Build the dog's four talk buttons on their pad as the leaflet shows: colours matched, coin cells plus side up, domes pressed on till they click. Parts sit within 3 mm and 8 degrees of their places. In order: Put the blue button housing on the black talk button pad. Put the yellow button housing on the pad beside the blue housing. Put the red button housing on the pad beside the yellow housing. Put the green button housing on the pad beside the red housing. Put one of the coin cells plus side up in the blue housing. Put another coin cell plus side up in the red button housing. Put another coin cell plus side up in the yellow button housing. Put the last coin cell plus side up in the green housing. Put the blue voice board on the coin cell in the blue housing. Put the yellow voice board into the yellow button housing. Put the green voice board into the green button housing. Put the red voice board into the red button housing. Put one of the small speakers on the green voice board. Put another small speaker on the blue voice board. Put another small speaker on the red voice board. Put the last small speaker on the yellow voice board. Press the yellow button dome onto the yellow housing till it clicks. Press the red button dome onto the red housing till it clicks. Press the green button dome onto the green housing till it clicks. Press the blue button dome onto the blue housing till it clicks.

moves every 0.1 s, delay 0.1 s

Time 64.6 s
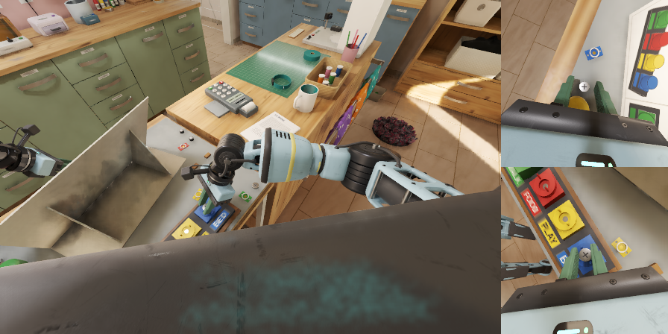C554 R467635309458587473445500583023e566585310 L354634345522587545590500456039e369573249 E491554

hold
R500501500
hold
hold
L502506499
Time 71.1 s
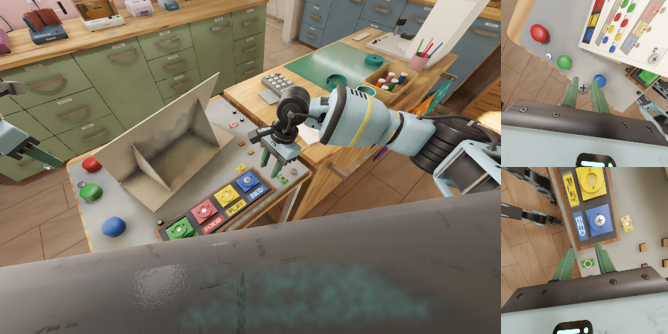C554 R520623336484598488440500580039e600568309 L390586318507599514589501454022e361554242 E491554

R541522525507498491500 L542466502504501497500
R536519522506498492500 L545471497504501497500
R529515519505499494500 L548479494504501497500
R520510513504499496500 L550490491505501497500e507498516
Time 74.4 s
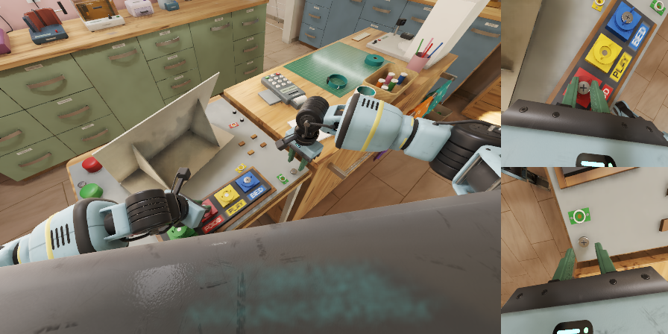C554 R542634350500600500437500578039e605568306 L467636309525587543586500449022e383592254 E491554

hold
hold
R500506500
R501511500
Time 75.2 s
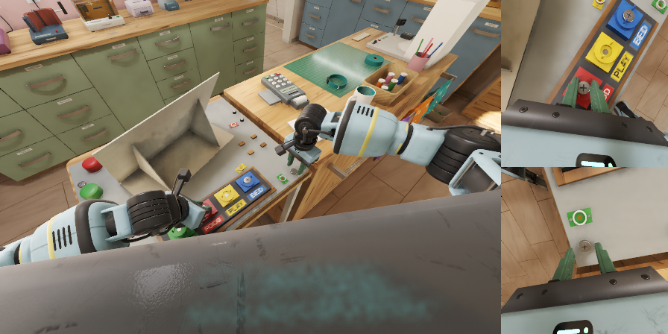C554 R542642349500600500437500577039e604571306 L467636309526587543586500449022e383592254 E491554

R499507500 L500501500
R499504500
R500501500
hold
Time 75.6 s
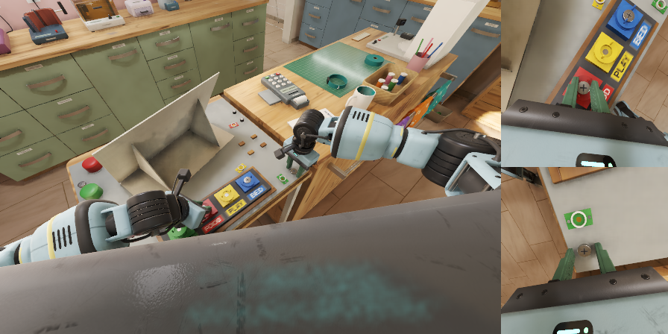C554 R542645349500600500437500577039e603572306 L467636309526587543586500449022e383592254 E491554

R500500500500500500479 L500501500500500500510
R500500500
hold
hold
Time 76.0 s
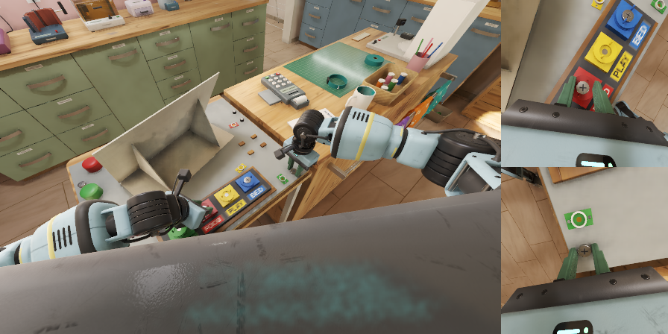C554 R542644349500600500437500577024e603572306 L467636309526587543586500449032e383592254 E491554

hold
R500500500500500500492
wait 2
R500493500 L499494501
R498484500 L498484501
R492472497 L494471500
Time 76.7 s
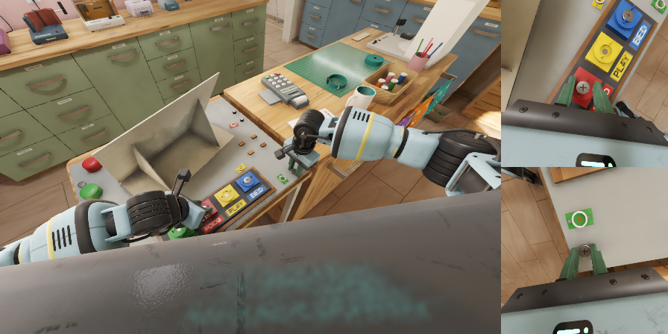C554 R542642349500600500437500577023e604571306 L467634309526587543586500449032e382591254 E491554

R485466493 L487462498
R472470487 L479457498e481472501
R459480481 L473456499
R453490478e470500514 L470456499
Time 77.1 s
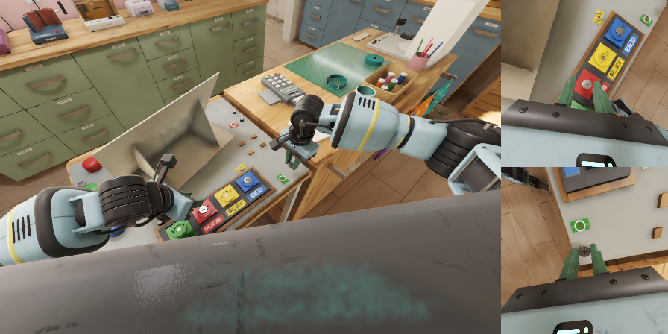C554 R532630345500600500437500577023e599568310 L460617309525587543586500449032e374580254 E491554

R451496478 L469456498498500501500
R451499477 L469456497496500502500
R452500476 L469457497495501503500
R452500477 L468457497495501503500
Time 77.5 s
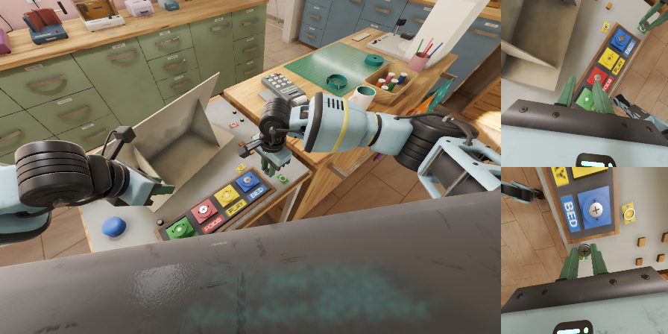C554 R511628335500600500437500577023e583570315 L446598308524589540586500449032e366565250 E491554

R452501478 L467458497494500503503
R454501479 L466459495494500504500
R459503481 L464462493494500504500
R470506485 L461473490494500503500
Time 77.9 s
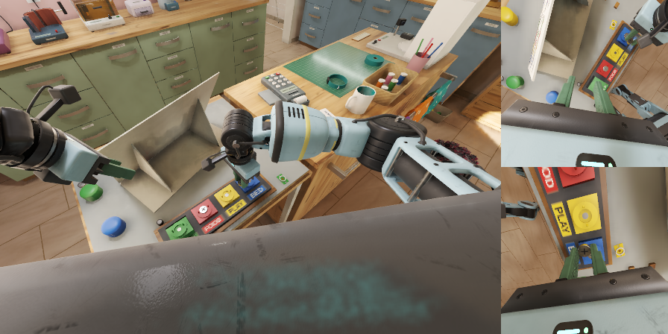C554 R490628325500600500437500578023e565572316 L431579306519593532586500449035e362554245 E491554

R481508491 L457488488495500503500
R491507496 L456508496495500504500
R497504499 L457525507494500504503
L459533516494500504500
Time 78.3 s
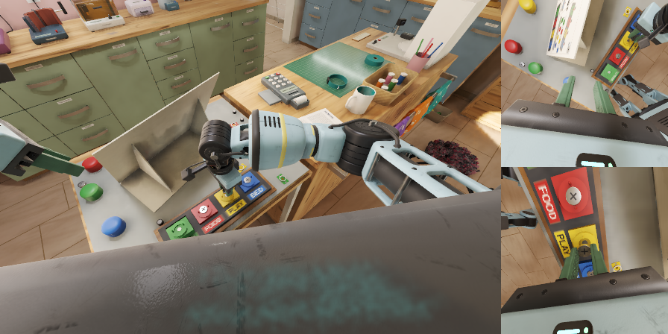C554 R483631322500600500437500578023e560574316 L412577303515596524586500448037e358551233 E491554

L460534519495500504500
L462533520495500503500
L463534520495500504500e503507510
L463534521495499504500
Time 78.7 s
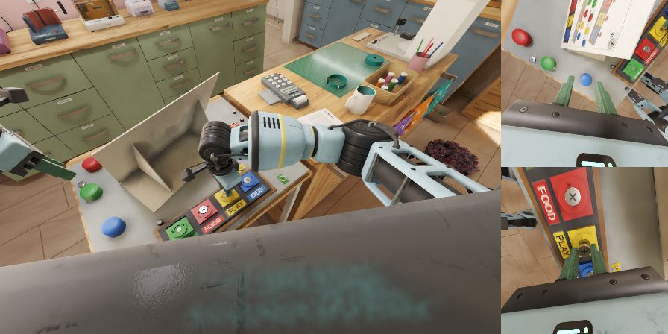C554 R483631322500600500437500577023e560574315 L395592311511598516586499448038e359554234 E491554

L463533522495499504500
L464534522495500504500
R500501500 L464535522495500504500
L463534522495500504500
